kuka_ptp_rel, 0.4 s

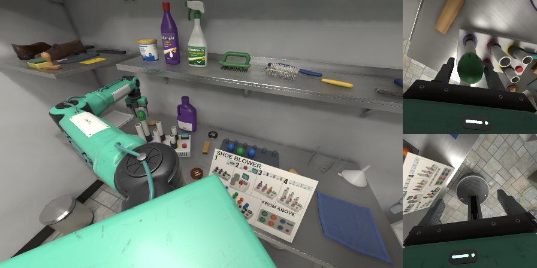R joints 111 25 -92 105 -70 92 -100, 499 -39 458, 0 0 -100, 0 -100 0, 110. L joints 95 121 -97 64 88 -87 10, 66 926 265, 0 0 -100, 92 -39 0, 62. Torso joints 855. Base. Head 65 40. Camera 89 81 755, 32 69 -65, 91 -42 0

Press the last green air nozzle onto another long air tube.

L: PTP_REL {A1 -5.23, A2 -0.06, A3 10.76, A4 0.84, A5 -0.26, A6 -6.85, A7 1.62}
L: GRIP(71.2)
